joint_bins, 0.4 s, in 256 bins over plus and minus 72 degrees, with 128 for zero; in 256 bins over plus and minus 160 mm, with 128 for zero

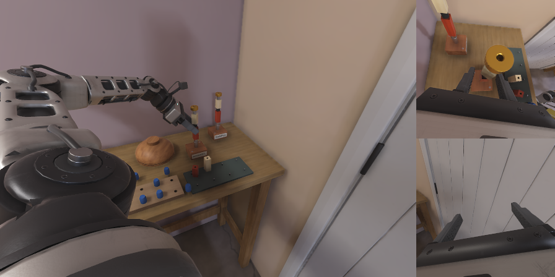R joints 8 46 63 134 -88 89 -26, 338 -377 381, 92 35 -18, 39 -81 43, 110. L joints 66 103 -81 80 -44 52 -65, 387 590 126, 61 -27 -74, -40 -92 0, 48. Torso joints 432. Base. Head 55 33. Camera 91 73 465, 48 69 -55, 82 -57 0

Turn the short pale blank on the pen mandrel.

128 128 128 128 128 128 128 255 134 110 143 94 121 177 98 110 128 128 128 128 128 128
